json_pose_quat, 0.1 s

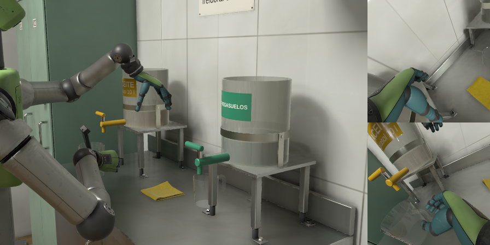R 368 288 78, -11 91 -39, 99 12 0, 30, tips 15 25 125, 21 69 125, 4 69 125, -12 70 122, -27 72 109. L 552 234 272, 0 0 -100, -100 -1 0, 96, tips 15 12 123, 21 -106 124, 4 -106 125, -13 -107 122, -28 -104 102. Camera 175 -1169 481, 33 93 -18, 94 -33 -1
{"right": {"position": [0.368, 0.288, 0.078], "rotation": [0.414, -0.551, -0.625, -0.366], "gripper": 0.030, "thumb": [0.015, 0.025, 0.125], "index": [0.021, 0.069, 0.125], "middle": [0.004, 0.069, 0.125], "ring": [-0.012, 0.070, 0.122], "little": [-0.027, 0.072, 0.109]}, "left": {"position": [0.552, 0.234, 0.272], "rotation": [0.000, 0.711, -0.703, 0.000], "gripper": 0.096, "thumb": [0.015, 0.012, 0.123], "index": [0.021, -0.106, 0.124], "middle": [0.004, -0.106, 0.125], "ring": [-0.013, -0.107, 0.122], "little": [-0.028, -0.104, 0.102]}}

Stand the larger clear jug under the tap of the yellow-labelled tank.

{"right": {"gripper": 0.023, "thumb": [0.015, 0.031, 0.125], "index": [0.021, 0.064, 0.125], "middle": [0.004, 0.064, 0.125], "ring": [-0.012, 0.065, 0.122], "little": [-0.027, 0.067, 0.109]}}
